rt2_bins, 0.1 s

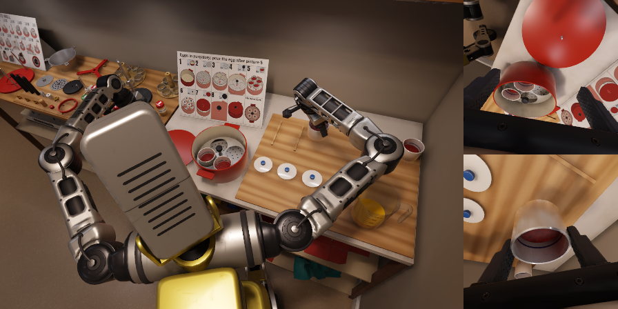R 470 -440 176, 6 -35 -94, 99 16 0, 73. L 567 175 230, -6 -31 -95, 98 -18 0, 110. Base. Camera -163 -129 964, 59 2 -81, -12 -99 -12

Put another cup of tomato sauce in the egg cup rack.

0 131 147 128 127 128 127 108 128 128 128 128 128 128 0 128 128 128
